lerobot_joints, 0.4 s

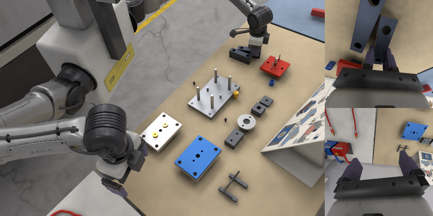R joints -5 125 20 109 127 -90 27, 388 -409 370, 0 0 -100, 0 100 0, 94. L joints 83 63 -95 98 85 -79 37, 512 397 35, 0 0 -100, -4 100 0, 24. Torso joints 304. Base. Camera 650 -594 967, -35 49 -80, 90 40 -15
{"right_j1.pos": -4.6, "right_j2.pos": 124.9, "right_j3.pos": 20.2, "right_j4.pos": 109.4, "right_j5.pos": 127.3, "right_j6.pos": -90.4, "right_j7.pos": 27.2, "right_grip.pos": 100, "left_j1.pos": 82.8, "left_j2.pos": 63.3, "left_j3.pos": -95.4, "left_j4.pos": 97.7, "left_j5.pos": 85.2, "left_j6.pos": -78.8, "left_j7.pos": 37.3, "left_grip.pos": 25, "t1.pos": 303.8, "forward.pos": 0.0, "left.pos": 0.0, "turn_left.pos": 0.0}

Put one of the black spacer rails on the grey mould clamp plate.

{"right_j1.pos": -4.7, "right_j2.pos": 124.9, "right_j3.pos": 20.3, "right_j4.pos": 109.3, "right_j5.pos": 127.4, "right_j6.pos": -90.3, "right_j7.pos": 27.2, "right_grip.pos": 100, "left_j1.pos": 85.1, "left_j2.pos": 64.0, "left_j3.pos": -93.7, "left_j4.pos": 98.6, "left_j5.pos": 86.8, "left_j6.pos": -82.4, "left_j7.pos": 37.2, "left_grip.pos": 19, "t1.pos": 304.0, "forward.pos": 0.0, "left.pos": 0.0, "turn_left.pos": 0.0}
